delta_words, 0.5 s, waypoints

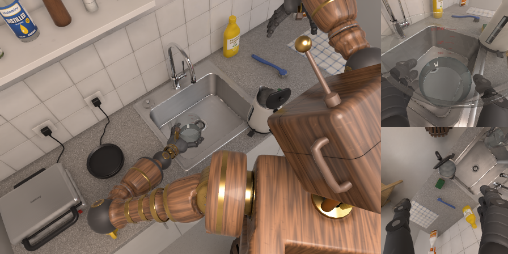R 293 672 789, 0 100 0, -99 0 15, 126, tips 0 -75 145, 23 74 147, 0 74 147, -23 74 147. L -101 1114 649, 41 48 78, 88 1 -47, 105, tips 0 65 145, 23 -58 147, 0 -57 147, -23 -55 147. Camera 2133, -7 85 52, 100 8 0

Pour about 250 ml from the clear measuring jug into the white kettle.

R near 1 tipaway 0 L right 22 up 9 away 12 tipaway 1 cw 11 tipleft 1 close 15t500462501i500519501m500522501r500523500
